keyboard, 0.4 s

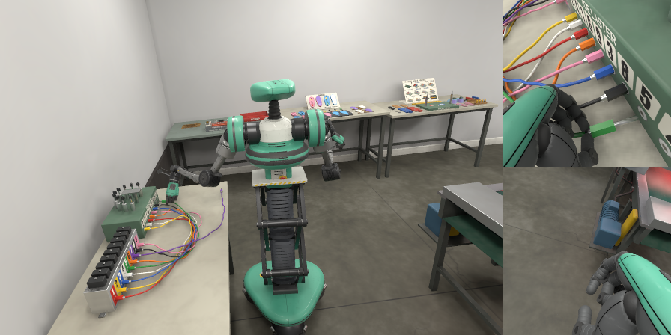R 495 732 1862, -9 94 32, 99 12 -8, 7, tips 18 31 106, 18 63 108, 6 43 74, -10 40 66, -22 39 60. L -614 924 1640, -34 94 7, -8 -11 99, 0, tips 17 -37 106, 19 -54 108, 6 -45 62, -10 -43 55, -22 -42 51. Base. Camera 1766, -4 40 91, 100 9 0

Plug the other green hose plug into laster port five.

L> a3 s3
